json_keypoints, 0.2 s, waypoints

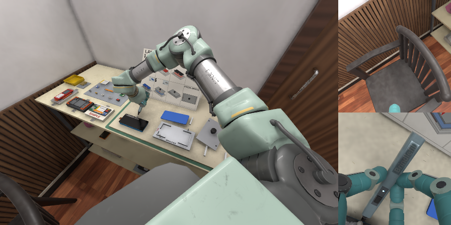R 630 -227 93, 36 -43 -83, -82 -57 -5, 9, tips 0 -19 146, 6 7 143, -6 7 143. L 353 490 335, 79 20 -58, 35 -92 16, 142, tips 0 82 147, 71 -41 147, -71 -41 147. Base. Head -33 47. Camera 93 -43 577, 57 -38 -73, -55 -83 0
{"right": {"points": [586.8, -175.0, 192.6, 641.5, -218.5, 94.0, 617.7, -235.2, 92.5], "thumb": [0.0, -18.8, 146.4], "index": [6.2, 7.1, 143.1], "middle": [-6.0, 7.1, 143.5]}, "left": {"points": [258.0, 465.6, 404.0, 381.5, 414.9, 348.1, 324.5, 564.2, 321.5], "thumb": [0.0, 82.0, 146.6], "index": [71.1, -41.0, 146.5], "middle": [-71.1, -41.0, 146.5]}, "base": [0.0, 0.0, 0.000], "head": [-0.584, 0.816]}

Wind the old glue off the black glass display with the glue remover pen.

{"right": {"points": [592.3, -171.4, 193.2, 643.5, -217.5, 94.5, 627.1, -228.9, 93.4], "thumb": [0.0, -5.0, 140.1], "index": [-1.7, -0.9, 137.2], "middle": [2.0, -1.8, 137.5]}, "left": {"points": [257.8, 465.3, 404.0, 381.5, 414.6, 348.2, 324.5, 564.0, 321.6]}, "base": [-0.1, 0.0, 0.000]}
